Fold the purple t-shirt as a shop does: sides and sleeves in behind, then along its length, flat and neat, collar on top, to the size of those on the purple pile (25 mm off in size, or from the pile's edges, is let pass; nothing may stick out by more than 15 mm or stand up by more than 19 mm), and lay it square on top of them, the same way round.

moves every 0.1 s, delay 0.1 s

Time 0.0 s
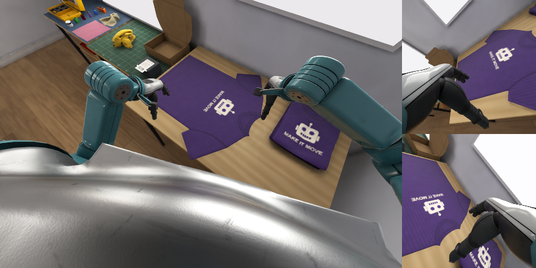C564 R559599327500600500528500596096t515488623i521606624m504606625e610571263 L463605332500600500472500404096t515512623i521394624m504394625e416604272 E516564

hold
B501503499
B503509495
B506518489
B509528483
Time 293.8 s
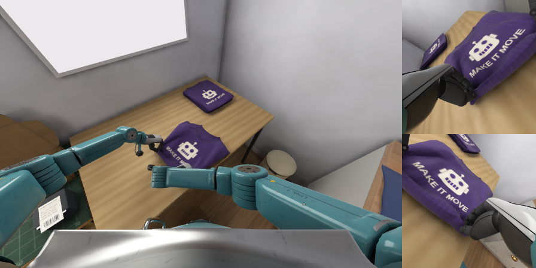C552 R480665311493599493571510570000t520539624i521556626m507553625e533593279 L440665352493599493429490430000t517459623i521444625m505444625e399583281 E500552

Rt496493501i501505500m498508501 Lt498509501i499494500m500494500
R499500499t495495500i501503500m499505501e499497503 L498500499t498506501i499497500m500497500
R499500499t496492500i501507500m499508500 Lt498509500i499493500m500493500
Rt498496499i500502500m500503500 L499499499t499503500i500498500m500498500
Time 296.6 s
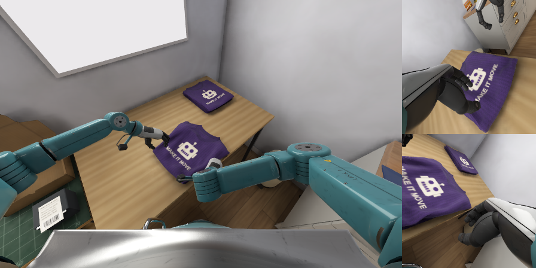C552 R512640304499600499543502590031t515524624i521570625m504570625e573586292 L450640342499600500406499467040t515480624i521425625m504425625e389574278 E500552

hold
R502499500500499500500 L501500500500501500500t501501500
R514499497501496500500 L506500497500506500500
R528499494502493499500 L513499493500512499500t500502500i500499500m500499500
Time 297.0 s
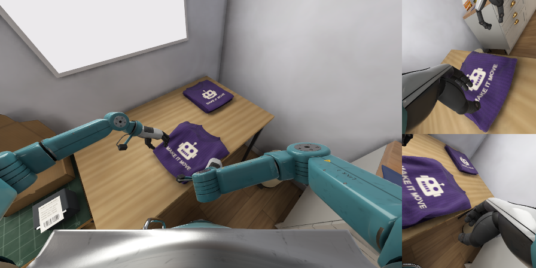C552 R512640304500600499542501591031t515524624i521570625m504570625e573585292 L450640341499600500406499467040t515480624i521425625m504425625e389574278 E500552

R534498492502492499500 L518499490500514499500
R534498491502493499500e535487495 L518499490500514500500i500499500m500499500e508500508
R532499491502493499500e534486494 L517500491500514500500t500501500i500499500m500499500e509499509
R531499492502493500500e534487491 L517500491500514500500t500501500i500499500m500499500
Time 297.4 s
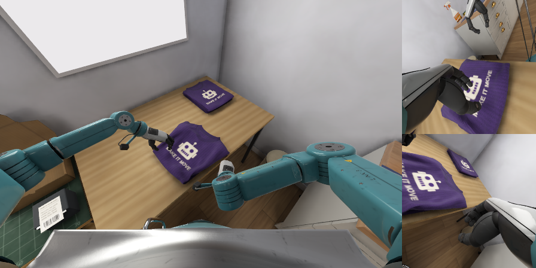C552 R525639301501600502532498595031t515524624i521570625m504570625e587582290 L456639338500600500401500485043t515482624i521424625m504424625e392575281 E500552

R532500491502493500500e534487489 L519501490500514500500
R532500491502494499500i500499500e533486487 L520500490500514500500t500501500i500499500m500499500
R531499491502494499500e532485484 L519500490500514500500t500501500
R530499491502494499500i500501500e532484482 L519500490500514500500t500501500i500499500m500499500
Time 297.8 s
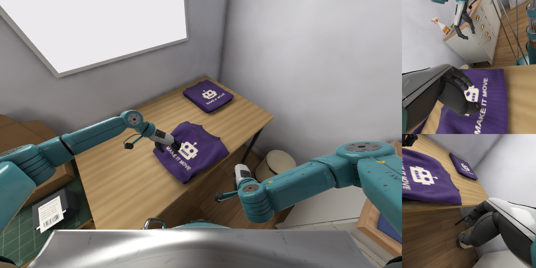C552 R538639297501600505523495597031t515524624i521570625m504570625e601576286 L464639334500600500400500506044t515483624i521423625m504423625e397576285 E500552

R530500490502494500500i500499500m500499500e532483480 L521501490500514500500t500501500
R530500490502494500500i500499500e532483476 L522500490500514500500t500501500i500499500m500499500
R530500490502495500500t501505499i500497499m500498499e534486467 L522500489500514500500
R529499490502495500500t500501500i500499500m500499500e534487459 L522500489500514500500t500501500i500499500
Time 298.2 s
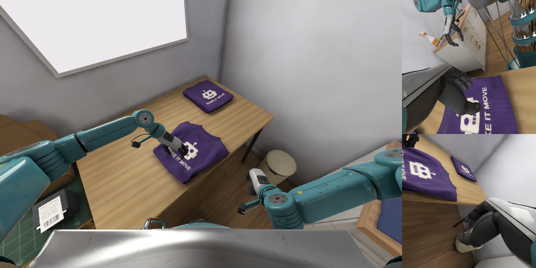C552 R551639293501600508514492599030t515524624i521569625m504569625e615569277 L473640329500600500404500526046t515484624i521423625m504422625e403577288 E500552

R529500489501495500500t500504500i500498500m500499500e531485456 L522501489500514500500
R529501490502495499500t500499501i500500501e526483457 L522501489500514500500
R526501490502496500500t500504500i500498500m500499500e521482461 L521501490500513500500
R523500490501497500500t500499500i500501500e517482465 L520501490500512500500
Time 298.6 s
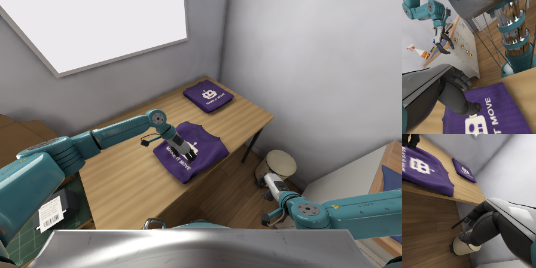C552 R563638289501599511507489599025t515527624i521567625m504568625e628563259 L482640325500600500411500546048t515484624i521422625m504422625e411578292 E500552

R521499491501497500500 L518501491500511500500
R518499492i500501500 L516501493500510500500
R515500493501498500500m500501500 L514501494500508500500
R513500494m500500501 L512501494500506500500
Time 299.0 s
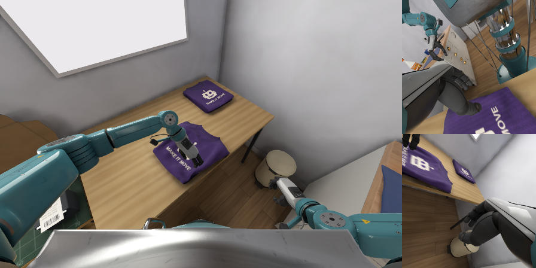C552 R572638285500599513502487599026t515526624i521568625m504567625e633556246 L490641321500600500420500560048t515484624i521422625m504422625e418579295 E500552

R511500495501499500500 L510500495500505500500
R508500496 L508500496500504500500
R505500497m500500499 L505500498500503500500
R503500499 L503501499500502500500
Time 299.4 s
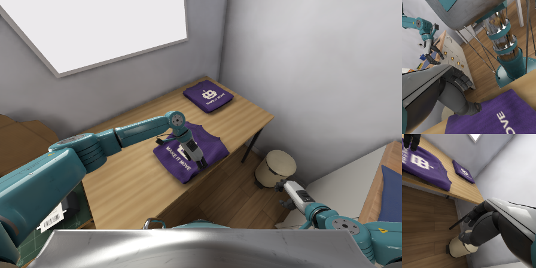C552 R577638283500599514501486599026t515526624i521568625m504567626e635552241 L494641319500600500425500566048t515484624i521422625m504422625e423579296 E500552

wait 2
R500500500
hold
B501500500
B505495500
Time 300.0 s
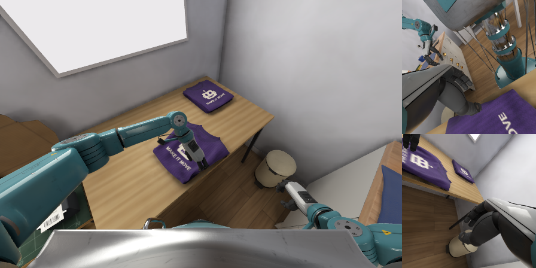C552 R577638283500599514501486599026t515526624i521568625m504567625e635551240 L495641319500600500426500567048t515484624i521422625m504422625e424580296 E500552

B514486500
B524476500
B532468500
B538462501
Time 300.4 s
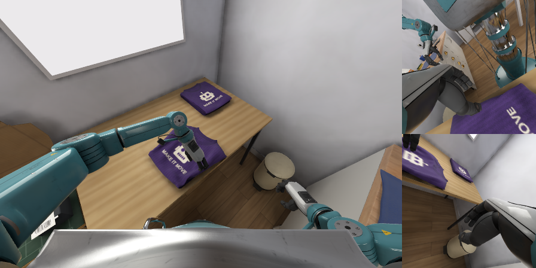C552 R577638283500599514501486599026t515526624i521568625m504567625e634551239 L495641319500600501426500567048t515484624i521422625m504422625e422580295 E500552

B542458501
B543457500
B542458500
B539461500
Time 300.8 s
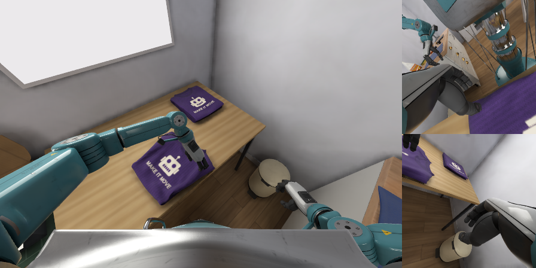C552 R577638283500599514501486599026t515526624i521568625m504567625e633551237 L495641318500600500426500567048t515484624i521422625m504422625e421579294 E500552

B533467500
B525475500
L499499499500500500500 B515485500
B506494500
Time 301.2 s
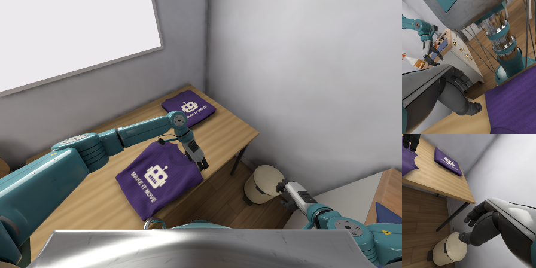C552 R577639282500599514501486599026t515526624i521568625m504567625e634551238 L495641318500600500426500567048t515484624i521422625m504422625e422579295 E500552

L498499498
hold
hold
hold
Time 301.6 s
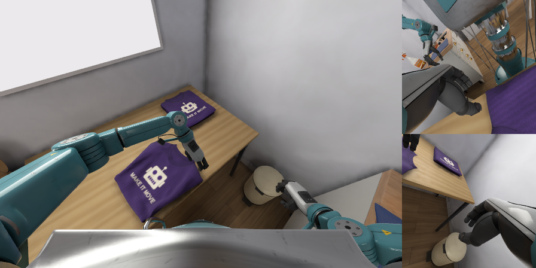C552 R577638283500599514501486599026t515526624i521568625m504567625e635551240 L495641319500600500426500567048t515484624i521422625m504422625e424579297 E500552

hold
hold
L500504500
L500509500
L500517499
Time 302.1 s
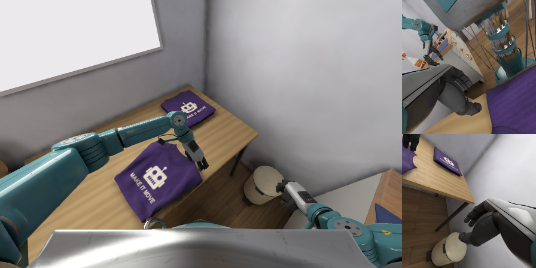C552 R577638283500599514501486599026t515526624i521568625m504567625e635551240 L495641319500600500426500567048t515484624i521422625m504422625e424580296 E500552

L499523500500501500500
L499527500
L499528500
L500528499
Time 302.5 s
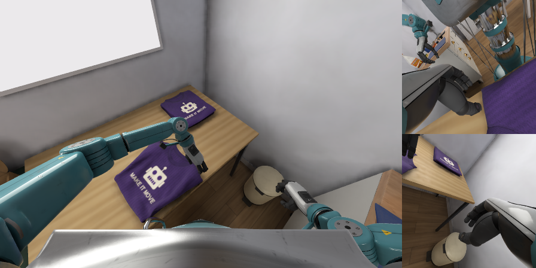C552 R577638283500599514501486599026t515526624i521568625m504567625e635551240 L495650318500600500427500568048t515484624i521422625m504422625e427583295 E500552

L499528499
L499527500500501500500
L499526500
L500520500
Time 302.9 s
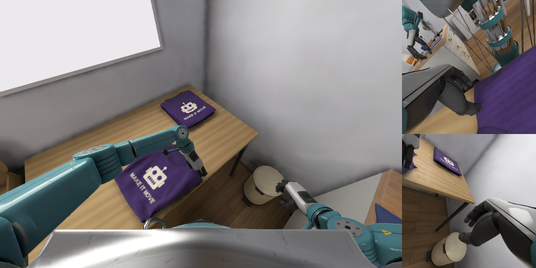C552 R577638283500599514501486599026t515526624i521568625m504567625e635551240 L494662318500600500427500568048t515484624i521422625m504422625e433587292 E500552

L500512499
L500505500
hold
hold
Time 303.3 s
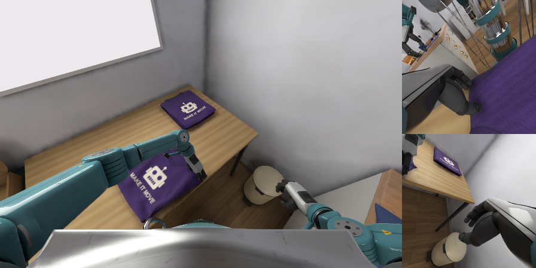C552 R577638283500599514501486599026t515526624i521568625m504567625e635551240 L494668318500600500427500569048t515484624i521422625m504422625e436589291 E500552

hold
L500501500
L500502500
hold
hold
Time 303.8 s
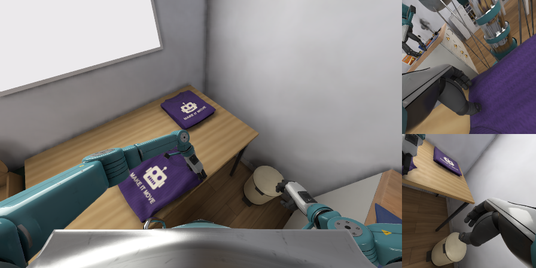C552 R577638283500599514501486599026t515526624i521568625m504567625e635551240 L494668318500600500427500569048t515484624i521422625m504422625e437589291 E500552

hold
L500501500
L500502501
L500502500t501501500
L500501500
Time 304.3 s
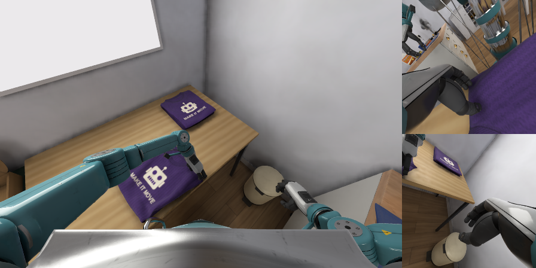C552 R577638283500599514501486599026t515526624i521568625m504567625e635551240 L494669318500600500427500569048t515484624i521422625m504422625e437589291 E500552

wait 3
L500502500
hold
L500502500t500501500i499499500
hold
hold
Lt499500500
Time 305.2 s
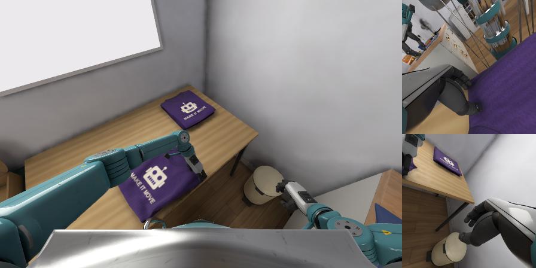C552 R577638283500599514501486599026t515526624i521568625m504567625e635551240 L494669318500600500427500569048t515485624i521422625m504422625e438590291 E500552

Lt500493500i500504500m500502500
Lt501486498i500509499m500505499
Lt501481497i500512498m500507499
Li500510498m500506499
Lt500494499i500505500m500504500
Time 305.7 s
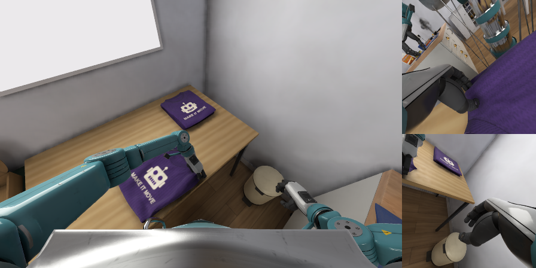C552 R577638283500599514501486599026t515526624i521568625m504567625e635551240 L494669318500600500427500569027t516471623i521431624m504427624e438590291 E500552

Lt500500501i500501500
Lt500504501i500498501
Lt500508502i500495501m500498501
Lt499510502i501493502m500496501
Lt499510502i501494501
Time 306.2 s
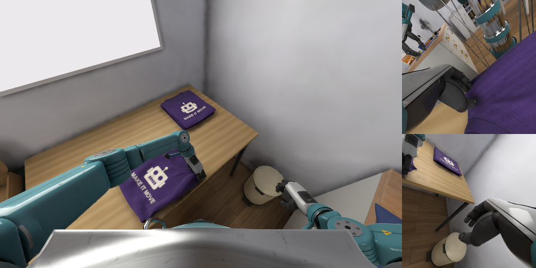C552 R577638283500599514501486599026t515526624i521568625m504567625e635551240 L494669318500600500427500569025t516471623i521432625m504430625e438590291 E500552

Lt499508501i501496500
Lt500507500i500497500
hold
Lt500502500i500501500m500502500
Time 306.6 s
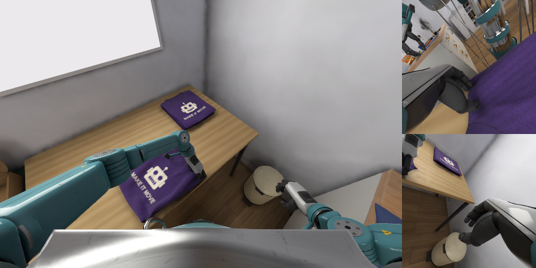C552 R577638283500599514501486599026t515526624i521568625m504567625e635551240 L495669318500600500427500569038t515479625i522426625m504426625e438590291 E500552

Lt500494499i500503499
Lt501484497i499509498m500504498
Lt502476494i499513497m500506498
Lt503474492i499516496m500508497
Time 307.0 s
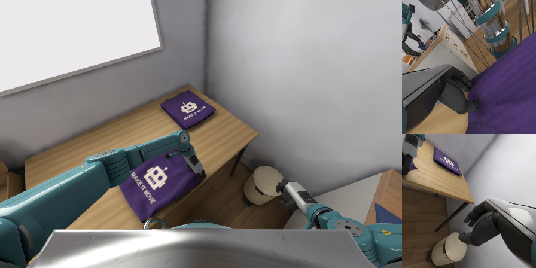C552 R577638283500599514501486599026t515526624i521568625m504567625e635551240 L494669318500600500427500569032t515475623i521429625m504429625e438590291 E500552

Lt502481494i500512497m500508498
Lt501492498i500506499m500505499
Lt500499501i500503500m500502501
Lt500501501i500502500
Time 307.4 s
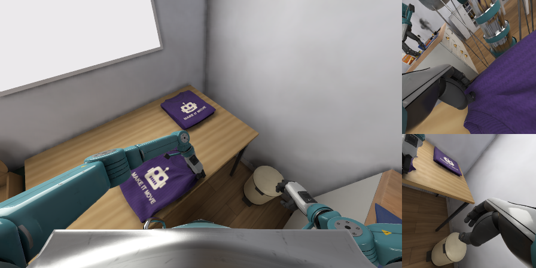C552 R577638283500599514501486599026t515526624i521568625m504567625e635551240 L494670318500600500427500569005t516458620i521439623m504438623e438590291 E500552

Lt500503501i500501500m500499501
Lt499508503i500498502m500498502
Lt499511504i500496502
Lt499508503i500498501m500500501
Lt500499500i500501500
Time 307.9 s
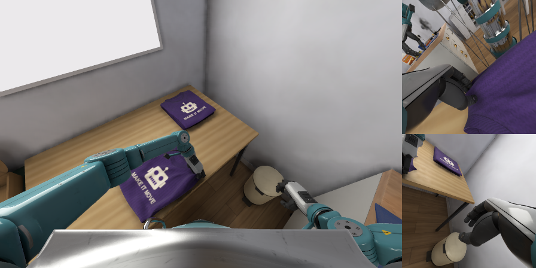C552 R577638283500599514501486599026t515526624i521568625m504567625e635551240 L494669318500600500427500569016t515467624i521437625m504436625e438590291 E500552

Lt501490497i500506498m500503499
Lt502482494i500511497m500506498
Lt502476490i499515494m500508496
Lt504471485i499519491m500510495
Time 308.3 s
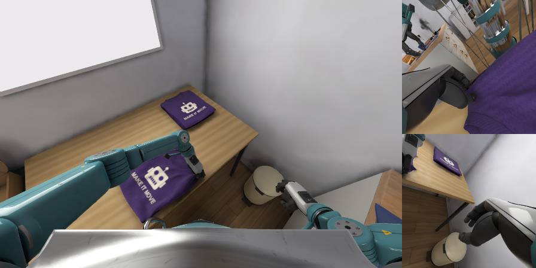C552 R577638283500599514501486599026t515526624i521568625m504567625e635551240 L494670318500600500427500569003t516459622i521442624m504440624e438590291 E500552

Lt504472485i499520491
Lt505471484i500521491m501508497
Li501522490m501508497
Lt506471484m501509497
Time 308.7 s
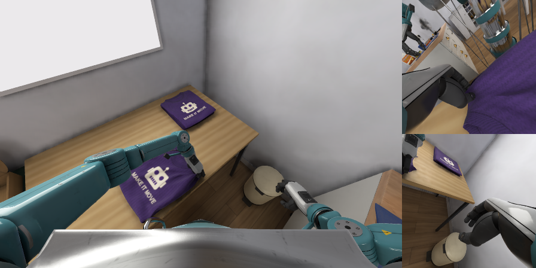C552 R577638283500599514501486599026t515526624i521568625m504567625e635551240 L494670318500600500427500569001t514457621i517441624m504442623e438590291 E500552

Lt506470483i502523489
Lt505470483i498523489m500510496
Li498524489
hold
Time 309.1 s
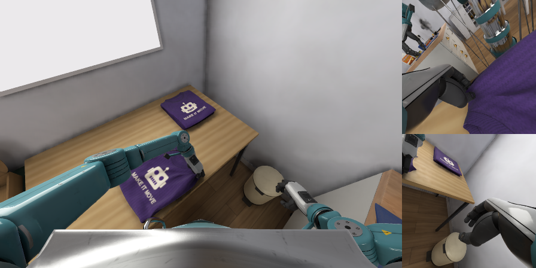C552 R577638283500599514501486599026t515526624i521568625m504567625e635551240 L494670318500600500427500569000t515457621i521441624m504443624e438590291 E500552

Lt505469482m501510495
hold
Lm501510495
hold
L500498500
L499495499
L498489499
